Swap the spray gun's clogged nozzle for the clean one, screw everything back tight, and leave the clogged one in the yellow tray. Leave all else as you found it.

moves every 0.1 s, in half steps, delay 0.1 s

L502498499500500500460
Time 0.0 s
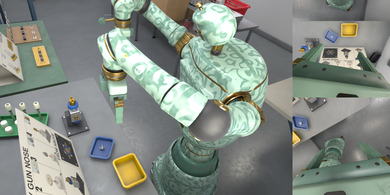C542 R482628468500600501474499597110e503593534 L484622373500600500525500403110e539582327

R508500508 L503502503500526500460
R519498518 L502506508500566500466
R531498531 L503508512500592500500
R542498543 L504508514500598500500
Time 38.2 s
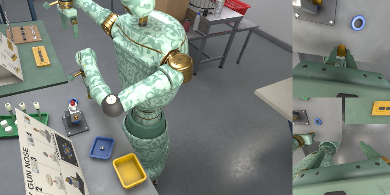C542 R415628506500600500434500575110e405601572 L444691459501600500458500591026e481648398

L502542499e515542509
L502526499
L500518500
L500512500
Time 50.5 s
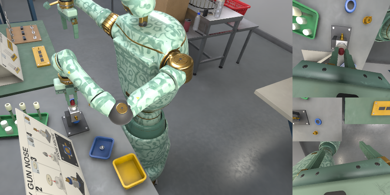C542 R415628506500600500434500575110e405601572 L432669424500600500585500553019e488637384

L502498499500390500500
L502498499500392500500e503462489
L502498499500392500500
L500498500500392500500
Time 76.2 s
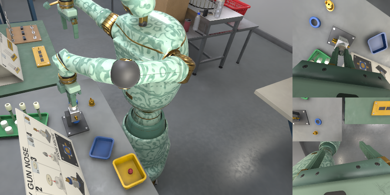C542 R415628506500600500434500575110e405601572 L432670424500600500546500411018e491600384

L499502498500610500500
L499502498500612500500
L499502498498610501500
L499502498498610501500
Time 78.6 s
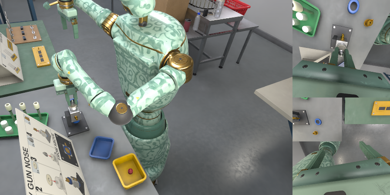C542 R415628506500600500434500575110e405601572 L432670424500600500597500524018e488641386

L500500500500524500500
hold
hold
L500500500500500500512
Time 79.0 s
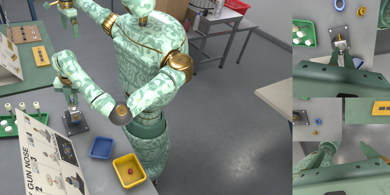C542 R415628506500600500434500575110e405601572 L432670424500600500600500505018e487642387

hold
L501500502
hold
L502500501500476500500
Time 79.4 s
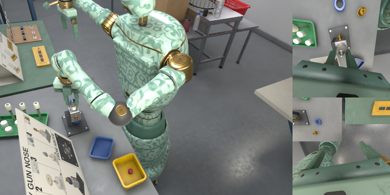C542 R415628506500600500434500575110e405601572 L431670425500600500600500505030e487642387

L502498499500432500500
L499498498500402500500
L500498500501392502500e503468487
L500498500501392502500
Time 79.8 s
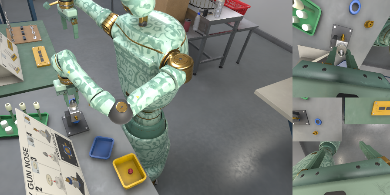C542 R415628506500600500434500575110e405601572 L431670425500600500577500564030e488636384

L502498499500394500500
L502498499500392500500
L500498500500392500500
L500496500501392502500e502466493
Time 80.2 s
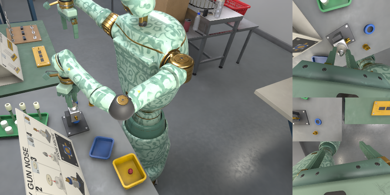C542 R415628506500600500434500575110e405601572 L431670424500600500506500600030e489627382

L500496500501392502500
L502498499500392500500
L502498499500394500500
L500498500500392500500
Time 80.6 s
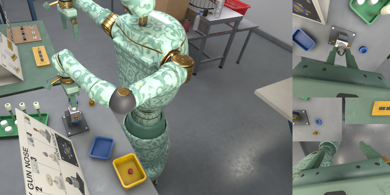C542 R415628506500600500434500575110e405601572 L431670424500600500432500573030e489619381

L500498500502392499500
L501498502502392501500
L502498499500392500500
L502496499500392500500
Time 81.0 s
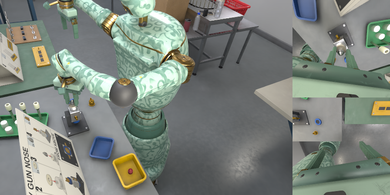C542 R415628506500600500434500575110e405601572 L431670424500600500400500501030e490610381

L500496500500392500500
L501498502500392500500
L502498501500392500500
L502498501500392500500
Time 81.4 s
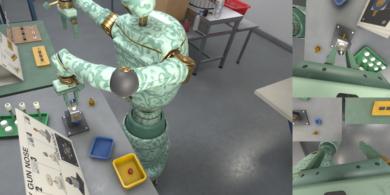C542 R415628506500600500434500575110e405601572 L431670424500600500431500428030e490601384

L502498499500390500500
L500498500500392500500
L500498500502392501500
L500498500502392501500
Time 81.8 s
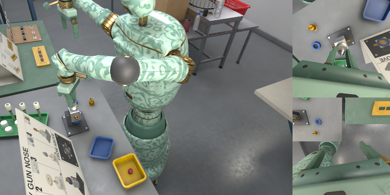C542 R415628506500600500434500575110e405601572 L431670424500600500505500400030e491592388

L502498499500392500500
L502496499500392500500e500466525
L500496500500392500500e501486510
L501498502500392500500e498502501
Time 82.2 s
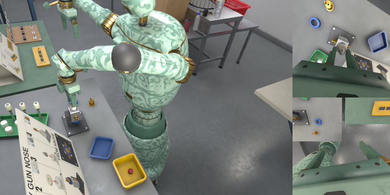C542 R415628506500600500434500575110e405601572 L431669424500600500576500435030e491586392

L500500500500392500500e500500500
L502500499500392500500e501494504
L502498501500392500500
L502498501500416500500
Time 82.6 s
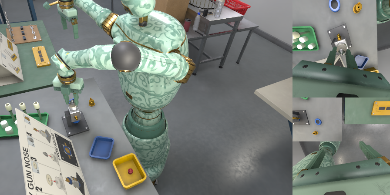C542 R415628506500600500434500575110e405601572 L431669424500600500599500511030e490584394

L500498500501460502500
hold
L502500499500500500500
hold
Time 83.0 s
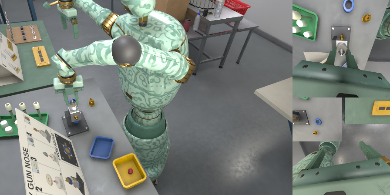C542 R415628506500600500434500575110e405601572 L431669424500600500596500529030e491583395

L500498500500500500470
hold
hold
hold
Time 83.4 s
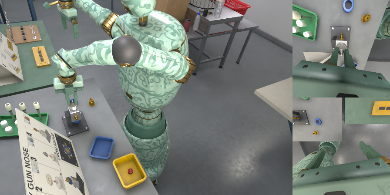C542 R415628506500600500434500575110e405601572 L431669424500600500596500529019e491583395

L500500500500524500500
L500500500500568500500
L500500500500600500500
L500500500500608500500
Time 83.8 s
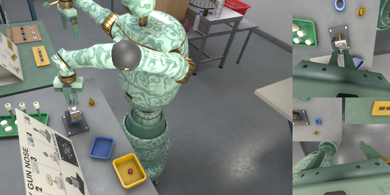C542 R415628506500600500434500575110e405601572 L431669424500600500599500486019e491587391

L500500500500608500500
L500500500500608500500
L500500500500608500500
L500500500500608500500
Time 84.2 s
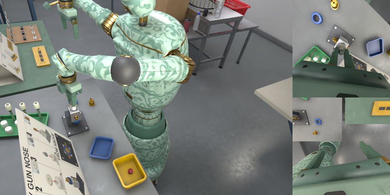C542 R415628506500600500434500575110e405601572 L432669424500600500558500419019e491596385

L500500500500610500500
L500500500500610500500
L500500500500608500500
L500500500500608500500
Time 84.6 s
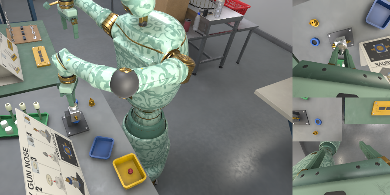C542 R415628506500600500434500575110e405601572 L432669424500600500480500402019e490606382

L500500500500608500500
L500500500500608500500
L500500500500608500500
L500500500500608500500
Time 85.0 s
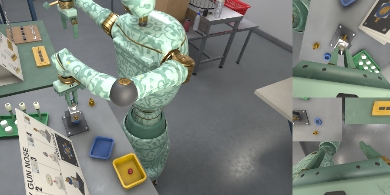C542 R415628506500600500434500575110e405601572 L432669424500600500415500447019e490614381

L500500500500608500500
L500500500500608500500
L500500500500608500500
L500500500500608500500
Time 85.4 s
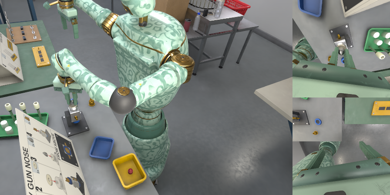C542 R415628506500600500434500575110e405601572 L432669424500600500403500525018e489622381

L500500500500608500500
L500500500500608500500e496544507
L500500500500608500500
L500500500500610500500
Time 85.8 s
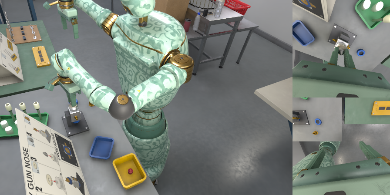C542 R415628506500600500434500575110e405601572 L431669424501600500452500588018e488631382

L500500500501608502500
L500500500501608502500e500524508
L500500500500608500500e499508504
L500500500500608500500e499502502
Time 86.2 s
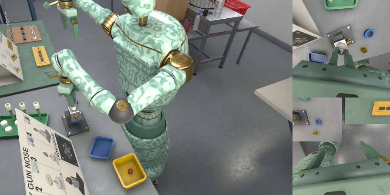C542 R415627506500600500434500575110e405601572 L431669424500600500531500595018e488636384

L500500500500608500500e500502500
L500500500500608500500
L500500500500608500500
L500500500500608500500
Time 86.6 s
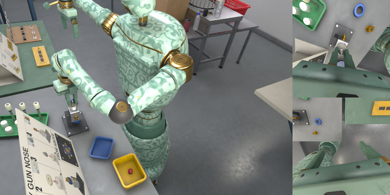C542 R415628506500600500434500575110e405601572 L432669424500600500590500543018e488639385

L500500500500584500500
L500500500500542500500
hold
hold
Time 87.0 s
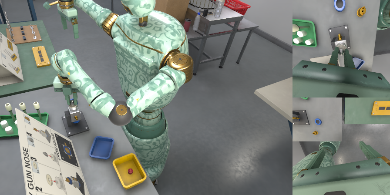C542 R415628506500600500434500575110e405601572 L432669424500600500600500505018e487642387

L500500500498498501512
hold
L501500502500500500500
hold
L502498501500492500500
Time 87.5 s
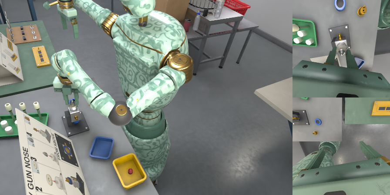C542 R415628506500600500434500575110e405601572 L431669424500600500600500505030e487642387

L502498501500454500500
L502500499500414500500
L500500500501396502500e504470484
L500498500501392502500
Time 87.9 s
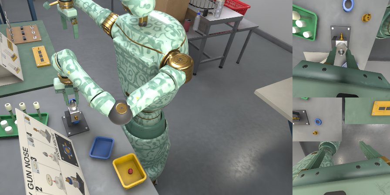C542 R415628506500600500434500575110e405601572 L431669424500600499589500546030e488637384

L500498500502392501500
L500498500502392499500
L502498499500392500500e504464491
L502498499500392500500
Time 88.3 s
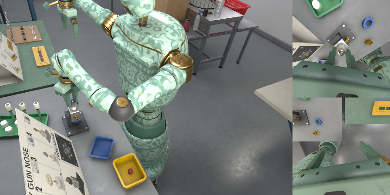C542 R415628506500600500434500575110e405601572 L431669424500600500527500596030e489628382

L502498501501392502500
L501498502501392502500
L500498500500392500500
L500498500502392499500
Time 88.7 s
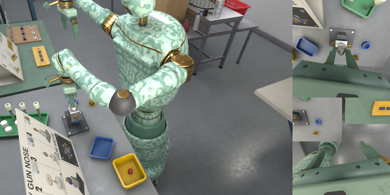C542 R415628506500600500434500575110e405601572 L431670424500600500448500586030e489619381

L502498499502392499500
L502498499500392500500
L502498499500392500500
L501498502500392500500
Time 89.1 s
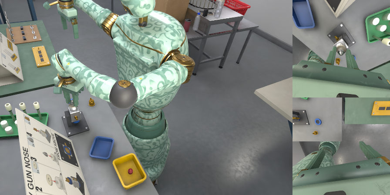C542 R415628506500600500434500575110e405601572 L431669424500600500402500520030e490610381

L501498502500392500500
L502498499500392500500
L502500499500392500500
L501500502500394500500
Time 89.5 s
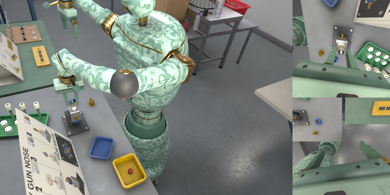C542 R415628506500600500434500575110e405601572 L431669424500600500418500443030e490602383

L501498502500392500500
L500498500501392502500
L502498499501392502500
L502498499502392499500
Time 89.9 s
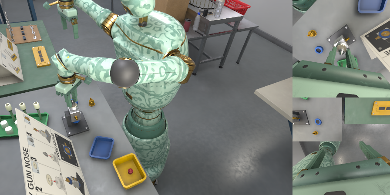C542 R415628506500600500434500575110e405601572 L431670424500600499485499401030e491593387

L500498500502392499500
L501498502500392500500e499472521
L502498501500392500500e500478516
L502498499500392500500e500492506
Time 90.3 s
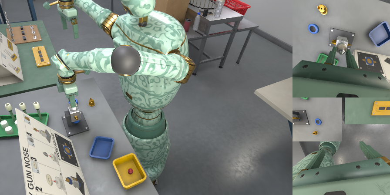C542 R415628506500600500434500575110e405601572 L431670424500600500562500421030e490587392

L500498500500392500500e500500500
L500500500500392500500e501498502
L500500500500392500500
L500500500501400502500
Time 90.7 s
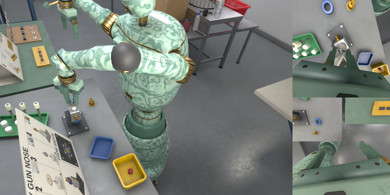C542 R415628506500600500434500575110e405601572 L431670424500600500600500491030e490585394

L502498501501438502500
L502498501500478500500
hold
hold
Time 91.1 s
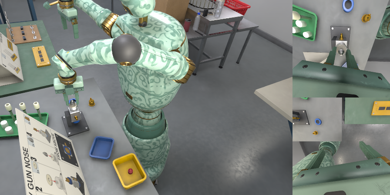C542 R415628506500600500434500575110e405601572 L431670424500600500596500529030e490582396

L501498502500500500470
hold
hold
hold
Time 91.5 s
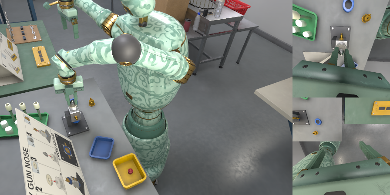C542 R415628506500600500434500575110e405601572 L431669424500600500596500529019e490582396

L500500500500508500500
L500500500500546500500
L500500500500586500500
L500500500500604500500
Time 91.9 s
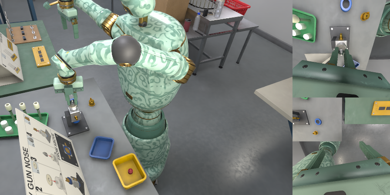C542 R415628506500600500434500575110e405601572 L431670424500600500600500507019e490585393

L500500500500606500500
L500500500500606500500
L500500500500608500500
L500500500500608500500
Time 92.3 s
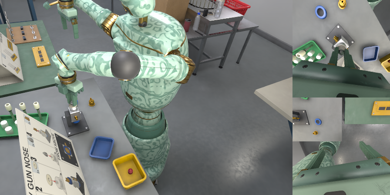C542 R415628506500600500434500575110e405601572 L432670424500600500574500433019e490595387

L500500500500606500500
L500500500500606500500
L500500500500606500500
L500500500500606500500
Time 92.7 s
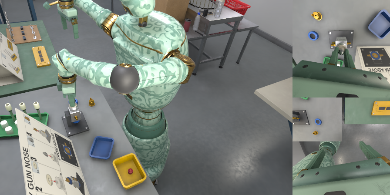C542 R415628506500600500434500575110e405601572 L432670424500600500504500400019e490604383

L500500500500608500500
L500500500500606500500
L500500500500606500500
L500500500500606500500
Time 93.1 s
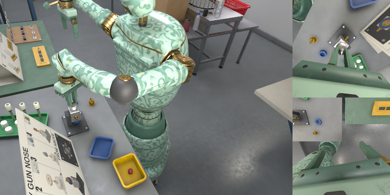C542 R415628506500600500434500575110e405601572 L432670424500600500430500428019e490612381

L500500500500606500500
L500500500500606500500
L500500500498606501500
L500500500498608501500
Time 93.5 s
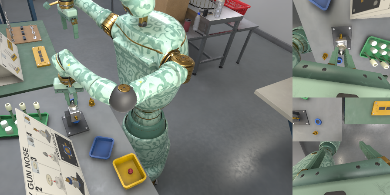C542 R415628506500600500434500575110e405601572 L432670424500600500400500500019e490620380

L500500500500606500500e495544505
L500500500500606500500
L500500500500608500500
L500500500500608500500
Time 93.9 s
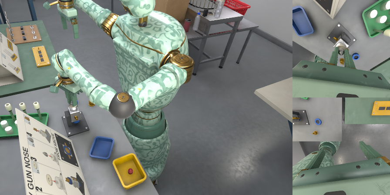C542 R415628506500600500434500575110e405601572 L432670424500600500431500572019e489629382

L500500500500606500500e495542514
L500500500498606501500
L500500500498606501500e498522509
L500500500500606500500e499506502
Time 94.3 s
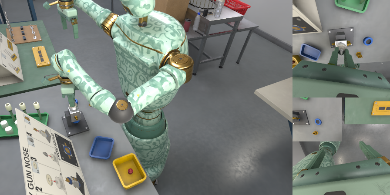C542 R415628506500600500434500575110e405601572 L432670424500600500504500600019e488636384

L500500500500606500500e500500500
L500500500500608500500e500500500
L500500500500600500500
L500500500500564500500
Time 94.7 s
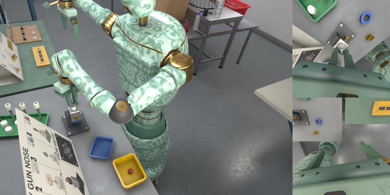C542 R415628506500600500434500575110e405601572 L432670424500600500574500568019e488637384

hold
hold
hold
L500500500498532501500
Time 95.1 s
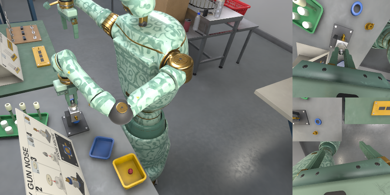C542 R415628506500600500434500575110e405601572 L431670424500600500585500553018e488638385

L500500500498558501500
L500500500500542500500
hold
hold
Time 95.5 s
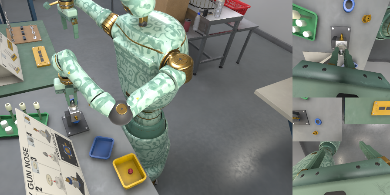C542 R415628506500600500434500575110e405601572 L432670424500600500596500528018e488640386

L500500500500532500500
L500500500500558500500
L500500500498546501500
hold
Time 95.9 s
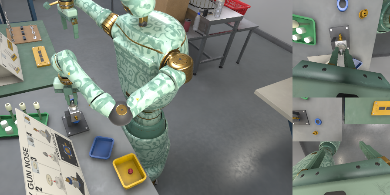C542 R415628506500600500434500575110e405601572 L432670424500600500600500503019e487642387

L500500500500504500500
hold
L500500500500502500515
hold
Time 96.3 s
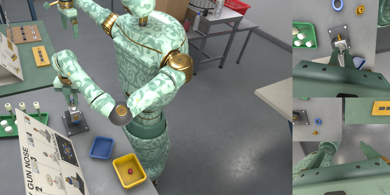C542 R415628506500600500434500575110e405601572 L432670424500600500600500500021e487642387

hold
hold
L502496501500498500500
L502482501500492500500
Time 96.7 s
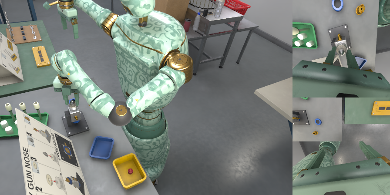C542 R415628506500600500434500575110e405601572 L431670424500600500600500499034e487642387

L501464502500482500510
L502452508500466500500
L508452521500452500500
L518462545501440502500
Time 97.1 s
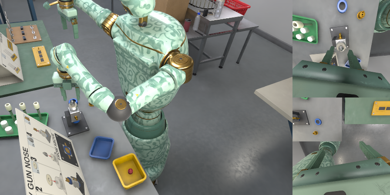C542 R415628506500600500434500575110e405601572 L432661426500600500597500523044e486631385

L527476570501430502500
L531488587502420499500
L533500595502412499500e479454528
L532522589502412499500e479474530
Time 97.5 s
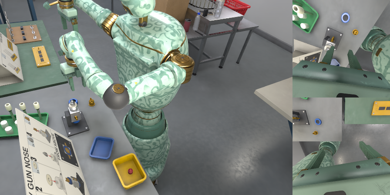C542 R415628506500600500434500575110e405601572 L438658443500600499568500573044e483619388

L529546579502414501500e479490530
L522570560501414502500e483510523
L516584543502416499500
L511584528502422499500
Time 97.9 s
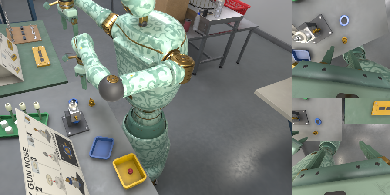C542 R415628506500600500434500575110e405601572 L443672457500600499510501599044e479620394

L508576514501430502500
L504564507501444502500
L501552504502456499500
L501534502502470499500
